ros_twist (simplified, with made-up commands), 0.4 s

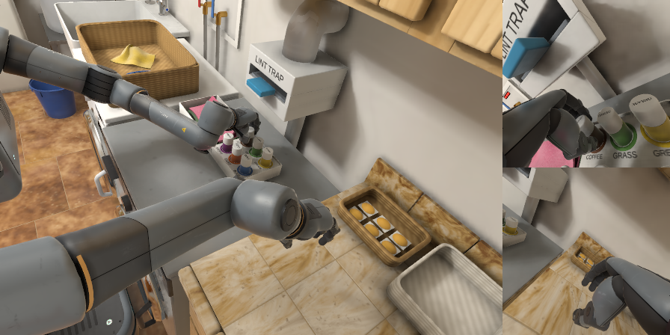R 570 -460 172, 14 1 -99, 99 0 14, 44, tips 17 16 124, 26 77 125, 6 77 124, -15 77 121. L 715 -39 75, 31 14 -94, -84 -41 -35, 27, tips 17 -24 124, 25 -67 125, 6 -69 124, -14 -63 121. Base. Camera 254 -660 668, 45 57 -69, 85 -52 13

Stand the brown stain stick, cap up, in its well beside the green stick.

right_twist: {linear: {x: 0.000, y: 0.000, z: 0.000}, angular: {x: 0.00, y: 0.00, z: 0.00}}
right_gripper: {position: 0.044}
right_thumb: {thumb_x: 0.000, thumb_y: 0.000, thumb_z: 0.000}
right_index: {index_x: 0.000, index_y: 0.000, index_z: 0.000}
right_middle: {middle_x: 0.000, middle_y: 0.000, middle_z: 0.000}
right_ring: {ring_x: 0.000, ring_y: 0.000, ring_z: 0.000}
left_twist: {linear: {x: -0.001, y: 0.000, z: -0.006}, angular: {x: 0.00, y: 0.00, z: 0.00}}
left_gripper: {position: 0.012}
left_thumb: {thumb_x: 0.000, thumb_y: 0.000, thumb_z: 0.000}
left_index: {index_x: 0.000, index_y: 0.000, index_z: 0.000}
left_middle: {middle_x: 0.000, middle_y: 0.000, middle_z: 0.000}
left_ring: {ring_x: 0.000, ring_y: 0.000, ring_z: 0.000}
cmd_vel: {linear: {x: 0.000, y: 0.000}, angular: {z: 0.000}}
